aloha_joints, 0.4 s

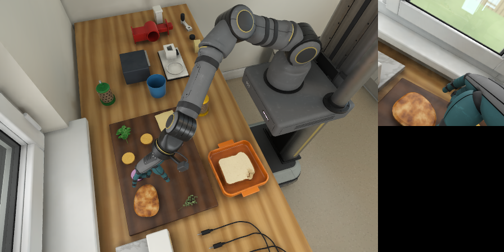R joints 10 61 53 77 93 -38 -94, 625 246 111, 4 29 -96, 99 -13 0, 60, tips 12 -10 103, 13 89 104, 5 37 63. Torso joints 521. Base. Camera 584 506 800, -15 -51 -85, -96 29 0
[0.167, 1.066, 0.933, 1.346, 1.616, -0.659, -1.636, 0.75, 0.012, -0.010, 0.103, 0.013, 0.089, 0.104, 0.005, 0.037, 0.063, 0.521, 0.000, 0.000, 0.000]

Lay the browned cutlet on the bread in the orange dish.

[0.074, 1.287, 0.924, 1.075, 1.643, -0.602, -1.867, 0.75, 0.012, -0.010, 0.103, 0.013, 0.089, 0.104, 0.005, 0.037, 0.063, 0.521, 0.000, 0.000, 0.000]
